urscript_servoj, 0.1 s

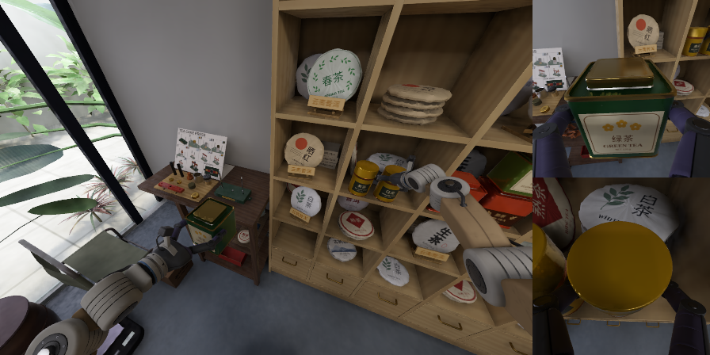R joints 49 29 -12 50 -18 -46 130, 669 -523 1168, 71 -28 -64, -37 -93 0, 76, tips 0 -49 146, 0 44 147. L joints -15 4 7 132 -40 -35 113, 422 174 1204, 87 -42 -26, -44 -90 0, 96, tips 0 57 147, 0 -56 147. Torso joints 753. Base. Head 0 38. Camera 102 -2 1635, 79 0 -62, 0 -100 0
servoj([0.8526, 0.5064, -0.2141, 0.8747, -0.3174, -0.8106, 2.2685]) # right
rq_move(102) # right
set_thumb([0.000, -0.049, 0.146]) # right
set_index([0.000, 0.044, 0.147]) # right
servoj([-0.2577, 0.0777, 0.1215, 2.3067, -0.6995, -0.6030, 1.9781]) # left
rq_move(61) # left
set_thumb([0.000, 0.057, 0.147]) # left
set_index([0.000, -0.056, 0.147]) # left
set_torso([0.753])
set_base([0.000, 0.000, 0.0000])
set_head([0.0010, 0.6616])

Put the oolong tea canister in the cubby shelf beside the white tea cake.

servoj([0.8510, 0.5031, -0.2179, 0.8691, -0.3088, -0.8032, 2.2654]) # right
rq_move(132) # right
set_thumb([0.000, -0.021, 0.142]) # right
set_index([0.000, 0.005, 0.137]) # right
servoj([-0.2578, 0.0780, 0.1218, 2.3065, -0.6990, -0.6008, 1.9779]) # left
rq_move(90) # left
set_thumb([0.000, 0.024, 0.145]) # left
set_index([0.000, -0.011, 0.140]) # left
set_base([0.000, 0.000, 0.0001])
